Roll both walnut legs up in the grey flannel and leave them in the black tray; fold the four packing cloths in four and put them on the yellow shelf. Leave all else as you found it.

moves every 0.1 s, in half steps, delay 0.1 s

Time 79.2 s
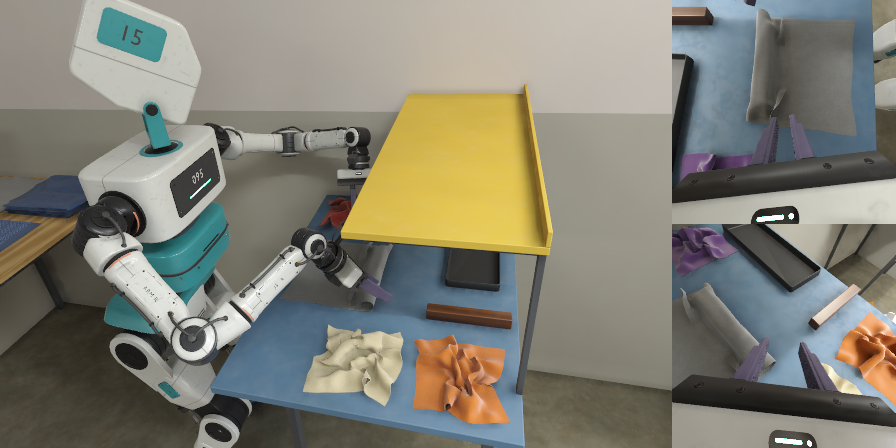C531 R515693485559576527541500409056e419664421 L503692561497591459400500506022e446648633

R543500485501532491500 L483498506504496501500
R544502487501530491500 L485496505504494501500
R546502486500530489500 L485496505503494501500
R550508485499532490500 L482498504503496501500
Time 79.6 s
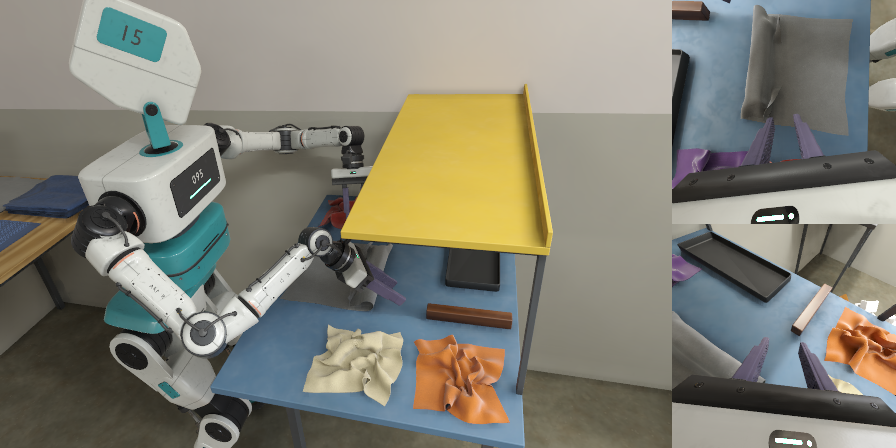C531 R524693481569572513519500402056e422666427 L499692562499592461400500503036e444647635

R552508484499532490500 L482498504504496501500
R552508486500532489500 L484498503504496499500
R553510488500530489500 L482500502502494499500
R549510489499528492500e526486550 L484500502503494501500
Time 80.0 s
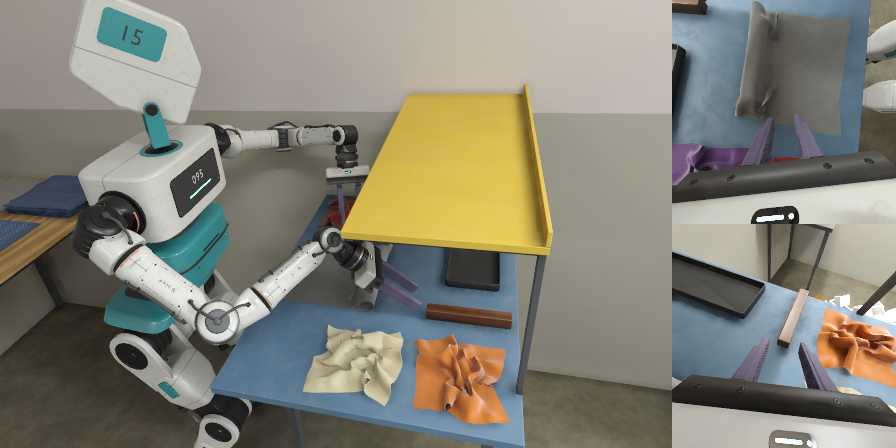C531 R536695478575567496495499400056e426667437 L496691563500593463400500499036e442645637

R545508490499526492500e525482546 L485500501503496501500
R535506492500520494500 L488500502503498501500
R521506495501512496500 L492500503
R511502496499506496500
